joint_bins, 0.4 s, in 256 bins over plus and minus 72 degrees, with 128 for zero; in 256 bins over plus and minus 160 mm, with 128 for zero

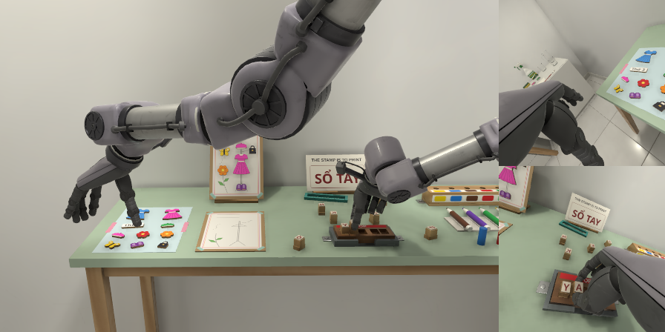R joints -35 -1 93 -44 -54 116, 193 -352 50, 20 6 -98, 5 -100 -5, 6, tips 15 31 124, 22 61 125, 5 45 63, -12 43 56, -28 41 50. L joints 30 -16 51 158 46 -166, 623 -3 150, 0 0 -100, -100 0 0, 96, tips 15 12 123, 26 -105 124, 5 -106 125, -16 -106 122, -40 -102 103. Torso joints 652. Base. Camera 96 571 477, 36 -89 -30, -93 -37 -2

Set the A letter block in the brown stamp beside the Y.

129 128 124 127 130 130 0 128 128 128 128 128 128 128 128 128 128 128 128 128 128 128 128 128 128 128 128 128 255 128 128 128 128 128 128 128 128 128 128 128 128 128 128 128 128 128 128 128
